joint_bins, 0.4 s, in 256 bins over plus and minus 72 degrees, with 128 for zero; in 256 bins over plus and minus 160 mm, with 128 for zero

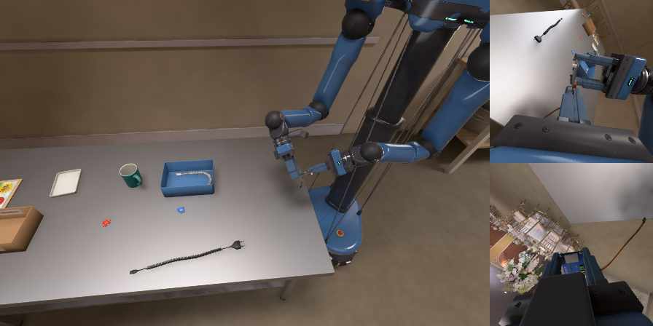R joints 4 11 102 49 -95 63, 542 -77 246, 22 74 -63, -73 -31 -62, 43. L joints -26 -10 118 21 -50 -157, 482 -48 245, 64 -62 -46, -24 -73 64, 0. Torso joints 832. Base. Camera 1096 191 941, -48 -47 -74, -71 70 2

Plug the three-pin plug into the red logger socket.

128 128 128 128 128 128 89 124 125 128 123 133 133 0 128 128 128 128
